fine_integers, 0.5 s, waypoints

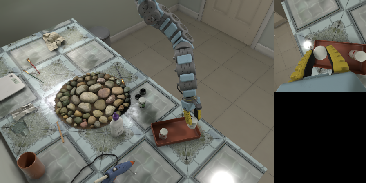R 152 474 123, 3 44 -90, 100 -9 -1, 36. Base. Camera 773 785 1085, -40 -51 -76, -79 61 1
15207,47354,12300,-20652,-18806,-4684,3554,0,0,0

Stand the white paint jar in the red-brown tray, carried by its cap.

15447,47791,9556,-20665,-18808,-4685,2638,0,18,-1
